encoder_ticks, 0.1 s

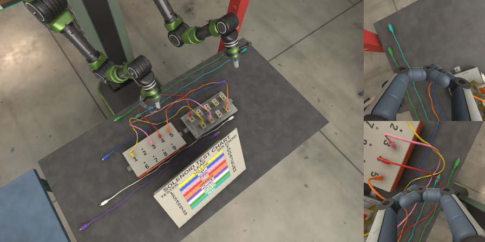R joints -22 25 114 -9 -104 160, 565 -93 968, 4 -33 -94, -86 -49 13, 0, tips 0 -19 145, 12 -21 98, -12 18 147. L joints 17 30 109 11 -103 134, 607 409 992, 4 36 -93, 89 -45 -13, 1, tips 0 19 146, 12 22 98, -12 -18 147. Torso joints 538. Base. Camera 1035 -244 1979, -30 23 -93, 58 81 1
1798,2327,3351,1941,869,3863,0,0,-19,145,12,-21,98,-12,18,147,2242,2391,3292,2176,872,3572,1,0,19,146,12,22,98,-12,-18,147,538,0,0,2048

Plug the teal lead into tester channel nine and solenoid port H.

1696,2296,3311,1774,880,3851,0,0,-19,146,12,-21,98,-12,17,146,2269,2314,3337,2070,932,3455,0,0,19,146,12,21,97,-12,-18,146,538,0,0,2048
